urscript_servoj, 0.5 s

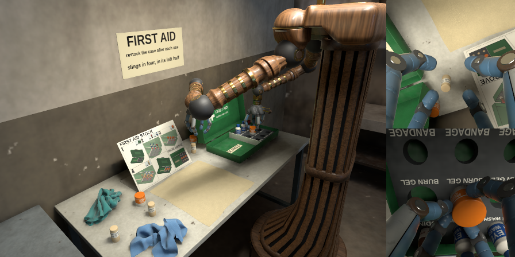R joints 78 66 -126 117 51 -70 15, 463 -316 873, 2 5 -100, 78 62 4, 33, tips 0 -8 177, 45 -1 178, -1 44 178, -10 3 178. L joints 58 66 -99 113 64 -92 -19, 593 238 1029, 0 0 -100, -25 97 0, 66, tips 0 43 179, 43 0 179, 0 -43 179, -42 0 179. Torso joints 529. Base. Camera -279 1429 1678, 56 -73 -40, -81 -59 -5
servoj([1.3557, 1.1462, -2.1963, 2.0443, 0.8933, -1.2287, 0.2614]) # right
rq_move(212) # right
set_thumb([0.000, -0.008, 0.177]) # right
set_index([0.045, -0.001, 0.178]) # right
set_middle([-0.001, 0.044, 0.178]) # right
set_ring([-0.010, 0.003, 0.178]) # right
servoj([1.0139, 1.1461, -1.7218, 1.9743, 1.1209, -1.6027, -0.3317]) # left
rq_move(169) # left
set_thumb([0.000, 0.043, 0.179]) # left
set_index([0.043, 0.000, 0.179]) # left
set_middle([0.000, -0.043, 0.179]) # left
set_ring([-0.042, 0.000, 0.179]) # left
set_torso([0.529])
set_base([0.000, 0.000, 0.0000])

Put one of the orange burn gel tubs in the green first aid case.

servoj([1.3478, 1.1388, -2.2142, 2.0185, 0.8816, -1.2032, 0.2605]) # right
rq_move(231) # right
set_thumb([0.000, 0.003, 0.170]) # right
set_index([0.025, 0.005, 0.171]) # right
set_middle([0.005, 0.023, 0.170]) # right
set_ring([0.010, 0.000, 0.165]) # right
set_thumb([0.000, 0.042, 0.179]) # left
set_index([0.042, 0.000, 0.179]) # left
set_middle([0.000, -0.042, 0.179]) # left
set_base([0.000, 0.000, -0.0001])
